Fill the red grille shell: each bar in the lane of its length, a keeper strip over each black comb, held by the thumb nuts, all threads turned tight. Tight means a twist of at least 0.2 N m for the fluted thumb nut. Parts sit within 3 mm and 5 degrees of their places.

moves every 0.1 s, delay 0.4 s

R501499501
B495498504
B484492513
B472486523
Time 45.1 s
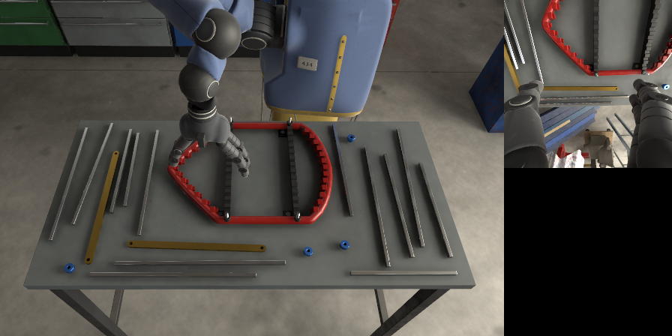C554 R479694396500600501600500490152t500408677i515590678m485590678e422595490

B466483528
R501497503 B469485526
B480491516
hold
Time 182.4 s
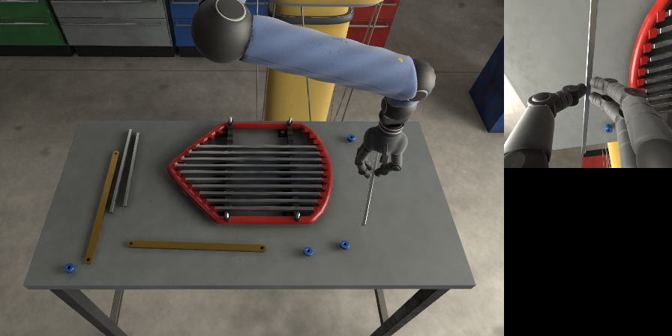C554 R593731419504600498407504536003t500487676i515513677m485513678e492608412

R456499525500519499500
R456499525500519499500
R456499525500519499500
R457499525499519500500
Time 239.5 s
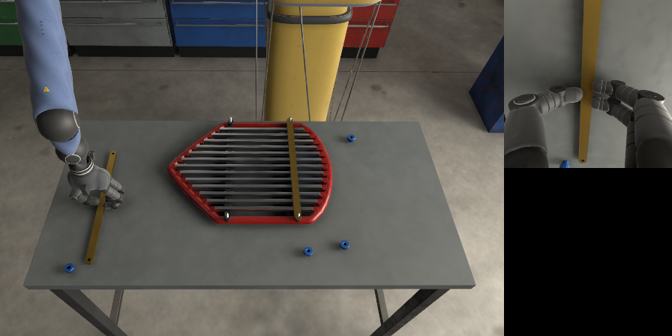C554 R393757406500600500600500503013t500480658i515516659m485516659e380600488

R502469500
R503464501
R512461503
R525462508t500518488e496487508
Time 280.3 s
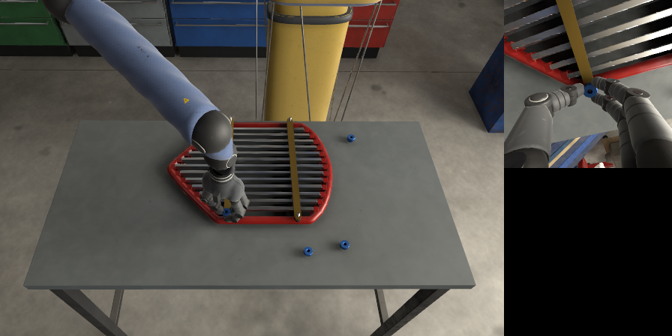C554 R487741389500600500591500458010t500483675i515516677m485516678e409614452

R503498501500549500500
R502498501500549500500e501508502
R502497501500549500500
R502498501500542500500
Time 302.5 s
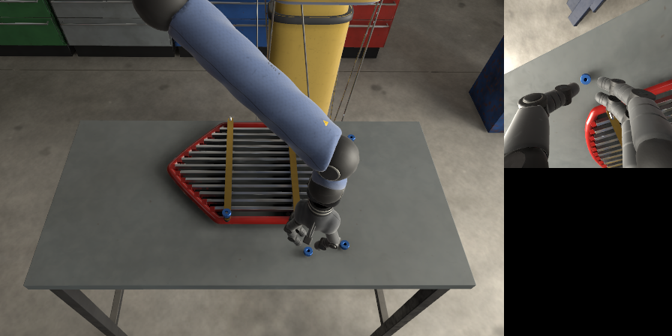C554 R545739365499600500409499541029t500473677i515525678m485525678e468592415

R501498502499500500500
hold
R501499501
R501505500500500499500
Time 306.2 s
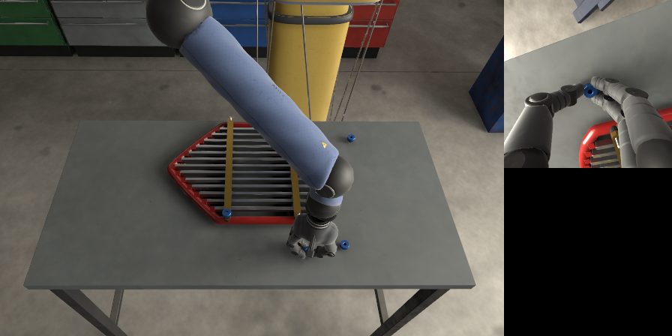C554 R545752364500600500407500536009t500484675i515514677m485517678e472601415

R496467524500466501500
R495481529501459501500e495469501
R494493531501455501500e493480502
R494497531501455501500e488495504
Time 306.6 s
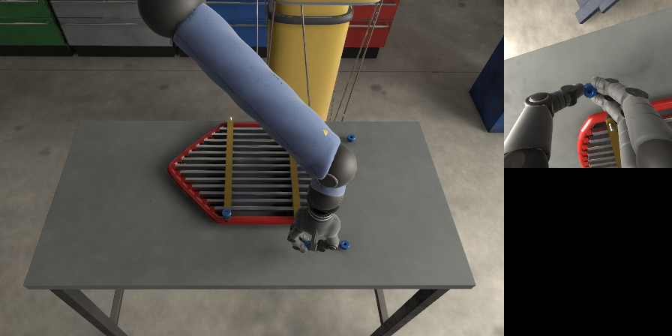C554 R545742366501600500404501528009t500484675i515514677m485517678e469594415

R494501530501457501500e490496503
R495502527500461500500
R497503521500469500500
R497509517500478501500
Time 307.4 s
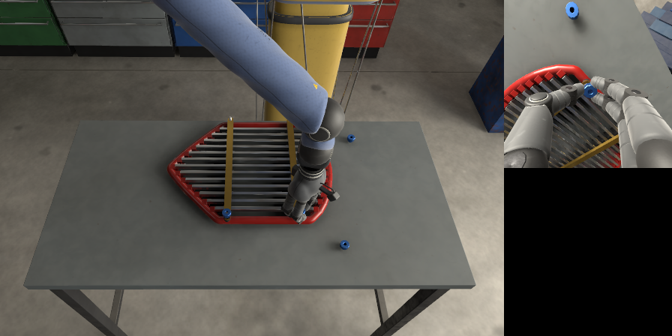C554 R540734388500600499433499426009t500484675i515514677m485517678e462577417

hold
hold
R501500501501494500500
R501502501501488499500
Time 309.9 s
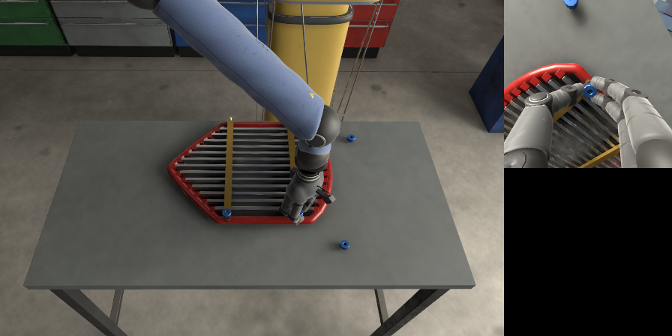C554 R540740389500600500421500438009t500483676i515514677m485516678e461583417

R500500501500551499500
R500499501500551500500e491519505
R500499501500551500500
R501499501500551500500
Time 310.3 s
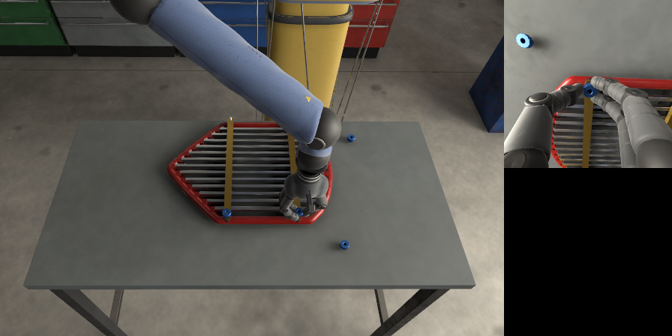C554 R540740389499600500401499511009t500483676i515514677m485516678e456591419

R500499501500551500500
R500499502499551500500e492518506
R500499502499551500500
R500499502500551499500
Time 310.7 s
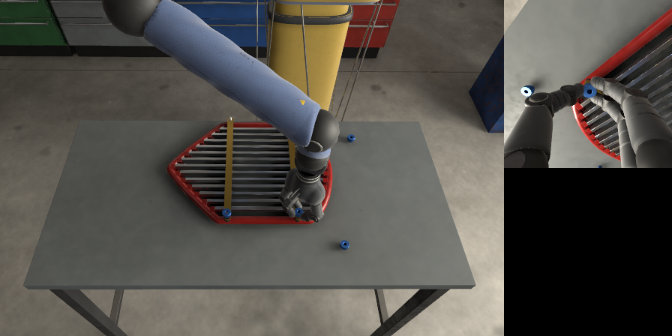C554 R539740388500600500434500575009t500483676i515514677m485516677e452599421

R500499502500551499500e492517507
R500499502500551500500
R501499502500551500500
R501499502500551500500
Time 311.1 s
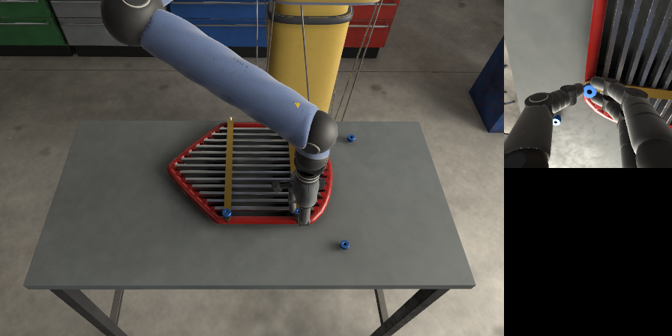C554 R539740388500600500503500600009t500483676i515514677m485516677e449607424

R501499503500551500500e497514505
R501499503499551500500
R501499502499551500500
R501499503500551500500
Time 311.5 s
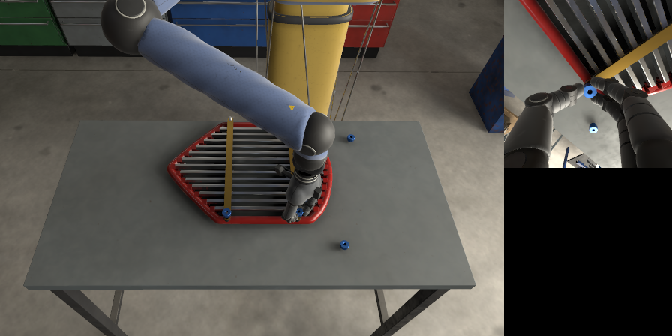C554 R538740389500600500570500571009t500483676i515514677m485516677e446614426

R501499502500551500500e500514504
R501500502500550500500
R502499502500549500500
R501499502500549500500
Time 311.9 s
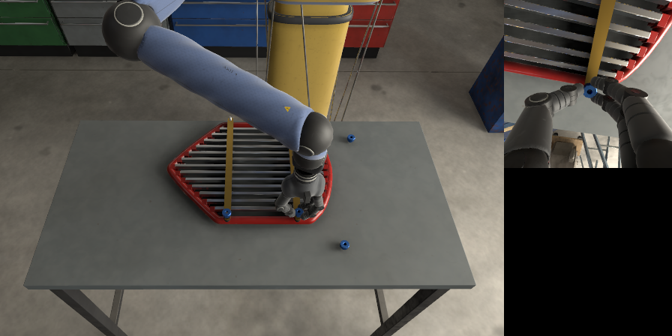C554 R538740389500600500600500504009t500483676i515514677m485516677e444620429

R502499502500549500500e501511504
R502499502500549500500
R502500501500549500500
R501499501500545500500
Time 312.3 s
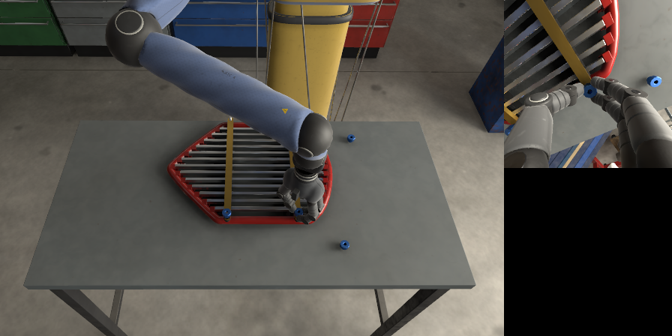C554 R539740390500600500577500437009t500483676i515514677m485516677e444626431

R501499502500529500500
hold
hold
hold
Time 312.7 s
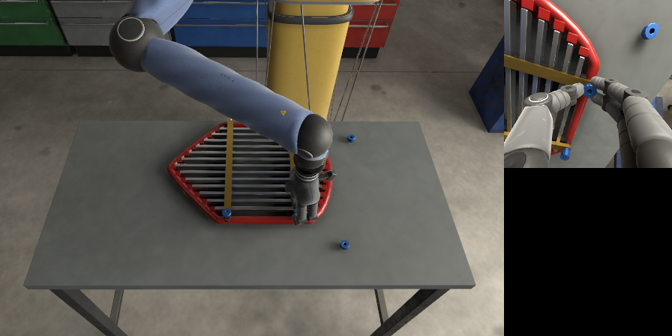C554 R539740390500600500517500401009t500483676i515514677m485516677e444631433

Rt500514494i500490496m500488495e501492496
R500498502t500499500i500499500m500499500
R500498502500498501500t500498500i500501500m500501500e501492496
R500498502500495501500t500498500i500502500m500502500
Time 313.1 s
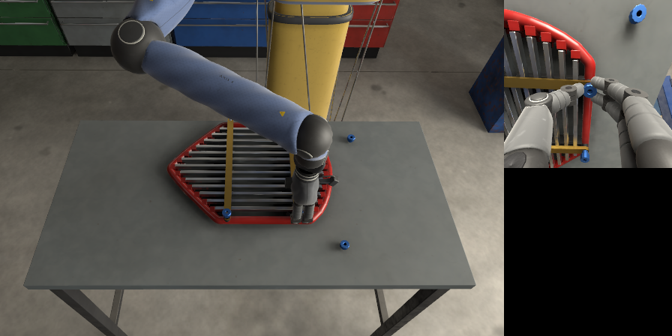C554 R539740390500600500500500400009t500483676i515514677m485516677e444633434

R500499501500488500500t500497500i500503500m500503500
R500499501501480500500t500496500i500506500m500504500
R499498501500468500500i500507500m500504500
R500498500500457500500t500498500i500506500e500488496
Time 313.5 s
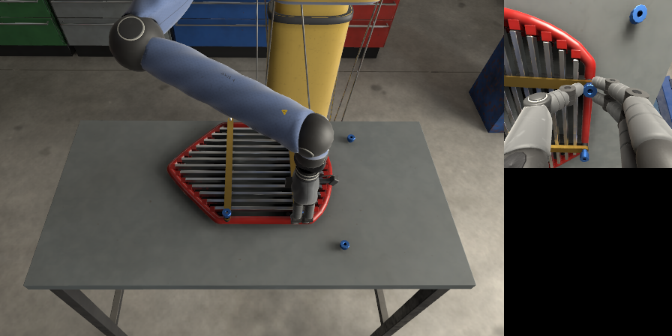C554 R539740390500600500501500400014t500481676i515516678m485518678e444630432

R500499500500451501500i500502500
R500498500500451501500t500499500
R501498500500451500500i500499500
R500498500500451500500e501486495
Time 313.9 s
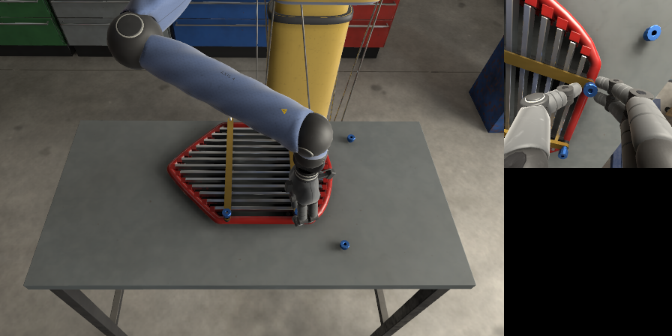C554 R538740390500600500537500407023t500477676i515523678m485522678e443628432

R500498500500451500500
R501498500500451500500
R501499500500451501500
R502498499500450501500e505486494
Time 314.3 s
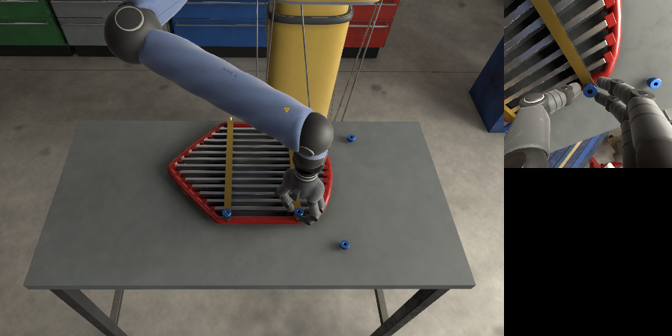C554 R538740390500600500589500455025t500476676i515524678m485523678e444623430

R502499500500449500500
R502498499500449500500e505484494
R501499500500449500500
R502498500500449500500
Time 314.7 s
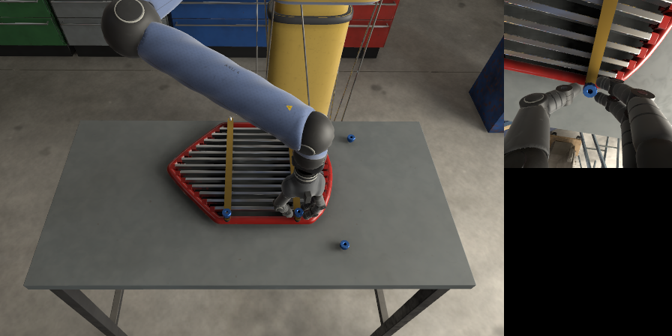C554 R538740389500600500597500525025t500476676i515523678m485523678e445617428

R502499501500449501500e507485494
R503498500500449500500
R503498501500449500500
R502498501500449500500e508483494
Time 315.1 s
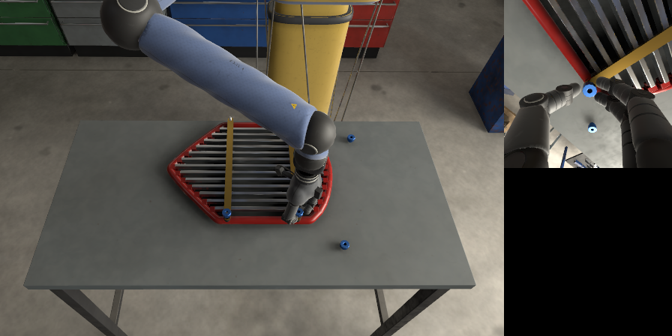C554 R538740388500600500554500584025t500476676i515523678m485523678e447610425

R502498502500449500500
R502498501500449500500
R502499502500449500500
R502498502500449500500e511481494
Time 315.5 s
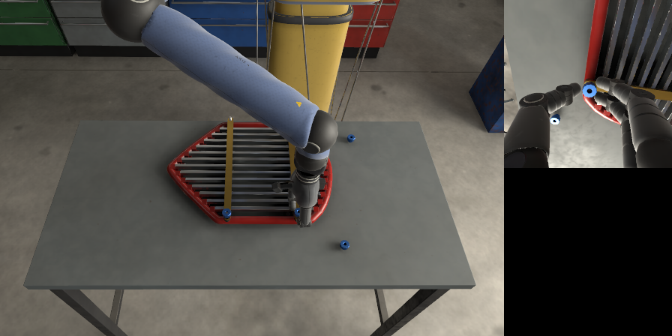C554 R539740388500600500482500598025t500476676i515523678m485523678e450604423

R502499503500449500500
R502498502499448500500
R502498503500448500500
R501498502500449500500e513481495
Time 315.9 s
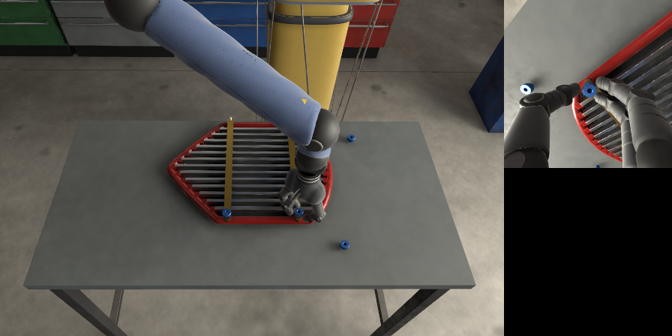C554 R540740389500600500420500560025t500476676i515523678m485523678e453596420

R500499502500448500500
R500498502500447500500
R500498502500446501500
R500499503500449500500
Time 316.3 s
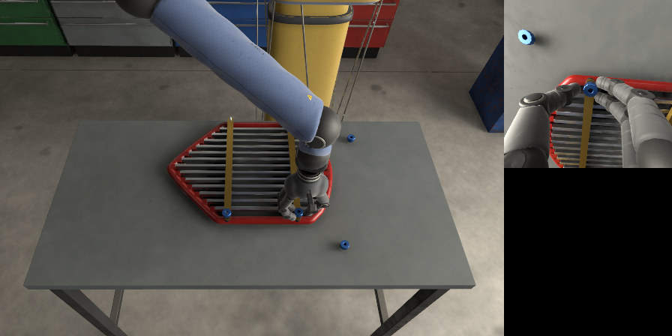C554 R540740389500600500401500489025t500476676i515523678m485523678e458588418

R501498502500466500500
hold
R501498501500498500500
R500499501
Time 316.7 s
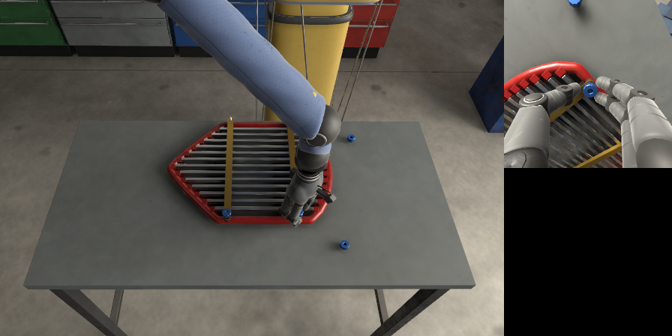C554 R540740390500600500437500422025t500476676i515523678m485523678e465579416

Rt500502500i500497500m500497500
Rt500504500i500495500m500495500
Rm500495500
R501499501500502500500t500504500i500495500m500495500
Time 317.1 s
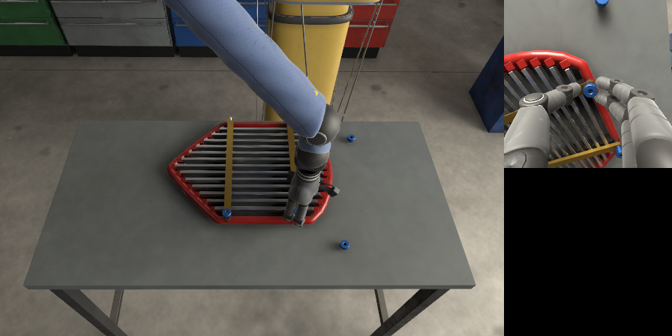C554 R539740390500600500455500411025t500476676i515523678m485523678e467576415

R501499501500504500500t500504501i500499500m500500499
R502499501500510500500t500504501m500501500
R502499501500518500500t500506497i500493497m500492497e487520503
R502499500500532500500t500513493i500487495m500485495e479528505
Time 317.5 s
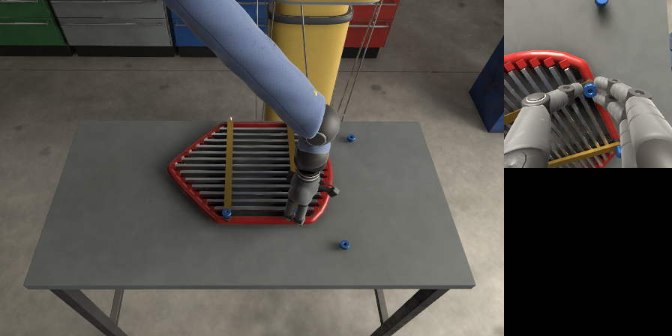C554 R539740390500600500454500411017t500479676i515519678m485520678e467576415

R501499500500544500500t500518491i500483494m500480493
R501499501499551500500i500486495m500483494
R501498500499553500500t500518491i500485494m500483493
R501498500500553500500i500486494
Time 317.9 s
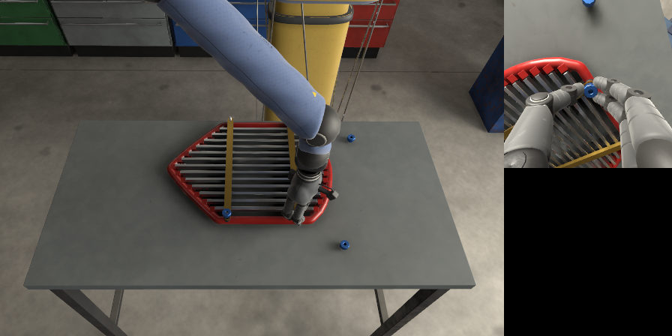C554 R540740390500600501437501422012t500483676i515517678m485519678e464579416

R501499501500552500500t500517492i500487495m500484494
R501498501500552500500m500485494e491521505
R500498501500552500500
R500499501500553500500e492518505
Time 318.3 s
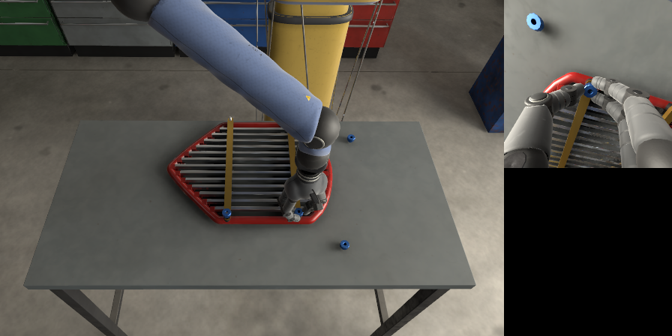C554 R540740389500600500401500485010t500483675i515515677m485517678e457589418

R500499501500553500500
R500498501500552500500
R500498502500549500500
R500499502500546500500e495511504
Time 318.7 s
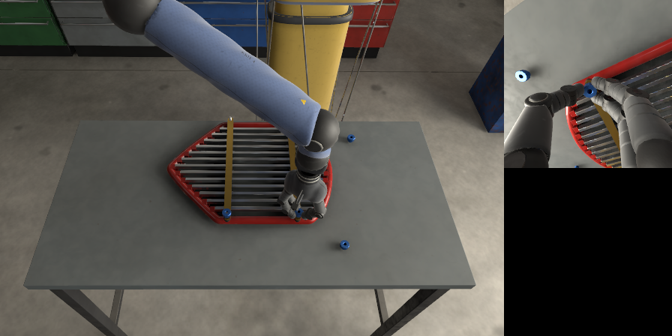C554 R540740388500600500418500557010t500483675i515515677m485516677e453598421

R500499502500545500500e498506502
R501498502499547500500
R500498502499549500500
R500499502500550500500e496516505
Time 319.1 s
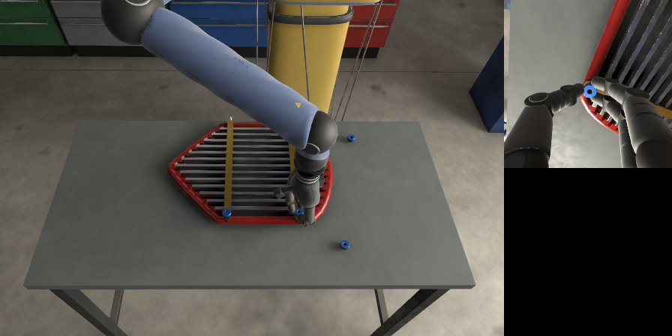C554 R539740388500600500478500598010t500483676i515515677m485516677e449606423

R500499502500550500500
R501498502500550500500
R501498502500550500500
R500499502500550500500e495514506
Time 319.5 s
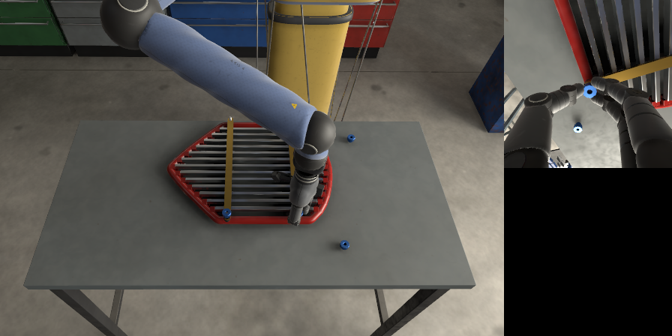C554 R538740388500600500545500589010t500483676i515515677m485516677e447610425

R501498502500550500500
R501498503500550500500
R501499502500550500500
R501499502499550500500e498512505
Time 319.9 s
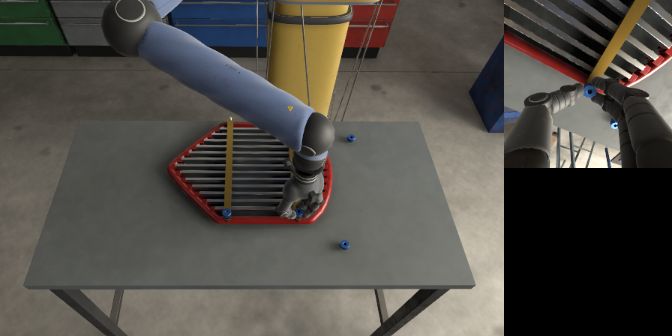C554 R538740389500600500593500536010t500483675i515515677m485516677e445616427

R501498502499550500500
R502498502500550500500
R501499502500550500500
R502498502500550500500e500511504
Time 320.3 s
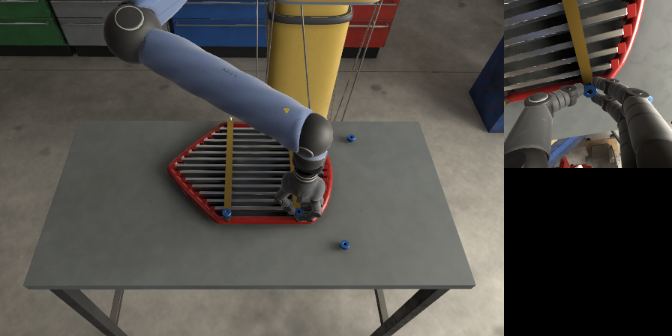C554 R538740389500600500593500464010t500483675i515515677m485516677e444623430

R502498502500550500500
R502499501500550500500
R501498501500548500500
R501499502500532500500
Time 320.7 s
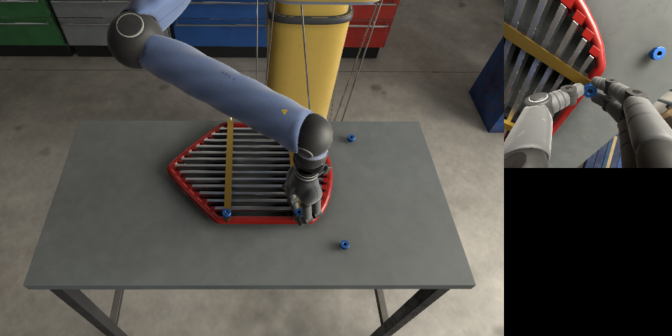C554 R539740390500600500545500411010t500483675i515515677m485516677e444628432

hold
hold
hold
R500498502t500510496i500493497m500492497e500492496
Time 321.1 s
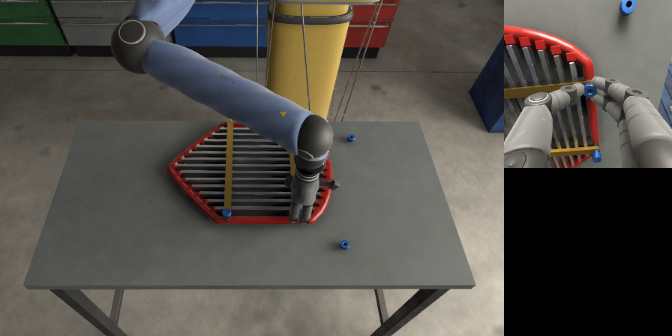C554 R539740390500600500478500403010t500483675i515515677m485516677e444633433

R500497502t500501500i500499500m500499500e500488495
R500497501500498500500t500499500i500501500m500501500e500490496
R500498502500495500500t500498500i500502500m500502500e500496499
R500498502500489500500t500497499i500503499m500503499
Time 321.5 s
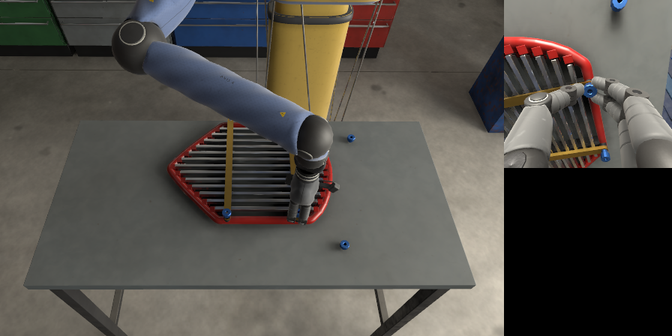C554 R539740390500600500473500404010t500483675i515515677m485516677e444634434

R500498501500480500500
R500498501500467501500i500502500m500502500
R500498501500456501500i500501500
R500498501500451500500e500487495
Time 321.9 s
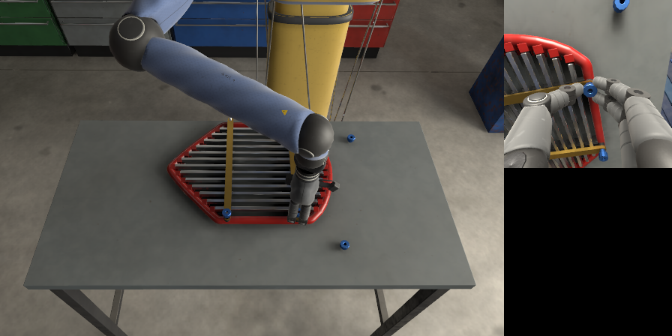C554 R539740390500600500477500403015t500481676i515518678m485519678e444630432

R500499501500450500500
R500498500500450500500t500499501i500501500m500501500
R500499500500450501500t500498501
R500499499500450501500m500501500e502486495
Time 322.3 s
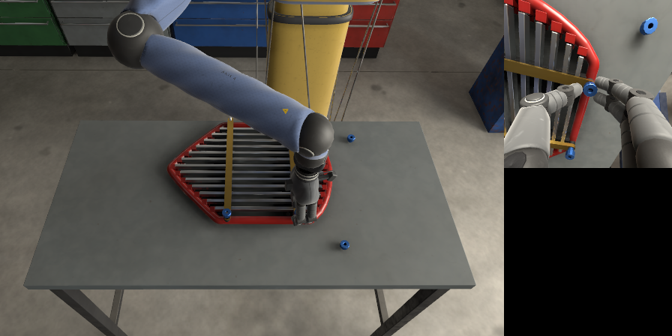C554 R539740390500600500529500404020t500479675i515521678m485521678e444628431

R501498500500450500500i500501500
R501498500500450500500t500499500m500501500
R501498500500450500500e504486494
R501498499500450501500
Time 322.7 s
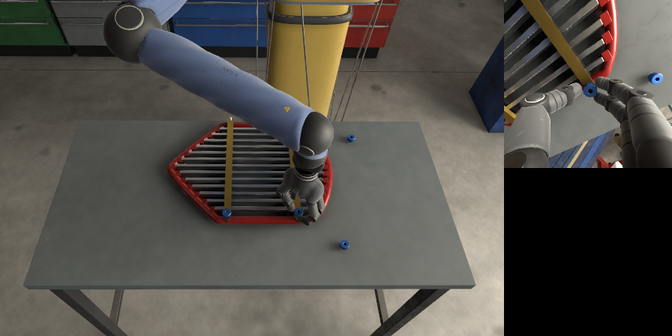C554 R538740390500600500585500448022t500477676i515522678m485522678e444622430

R502498499500450500500
R501499500500450500500e504486495
R501499500500450500500
R502498500500450501500
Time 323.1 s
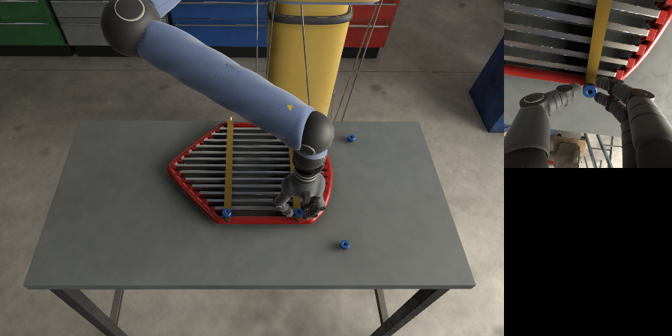C554 R538740389500600500598500519023t500476676i515522678m485523678e445616427

R502498500500450501500
R503498501500449500500e507482494
R503499501500448500500
R502498501500448500500
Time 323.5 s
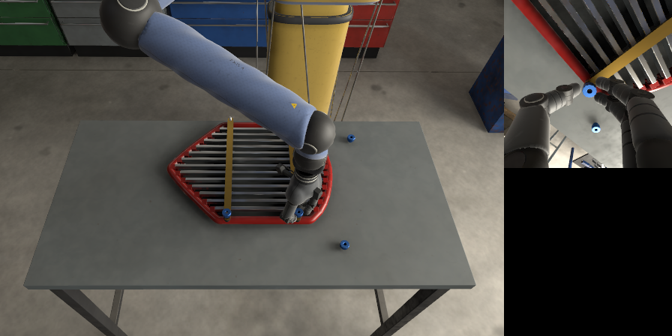C554 R538740388500600500560500580024t500476676i515522678m485523678e447609425

R502498501500448500500
R502498501500447500500e510482494
R502499502500447500500
R502498502500448500500
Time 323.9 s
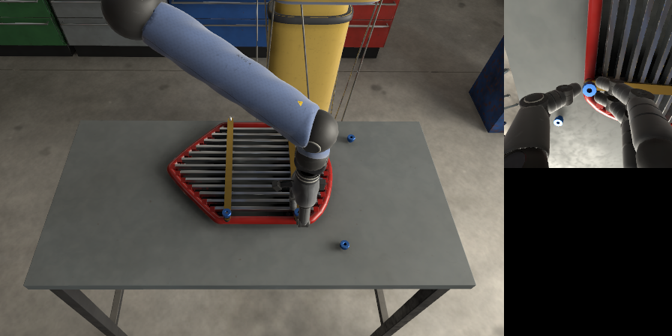C554 R539740388500600500489500599024t500476676i515522678m485523678e451602422

R502498502500448500500e513482494
R502498503500448500500
R502498503499448500500
R501499503500448500500
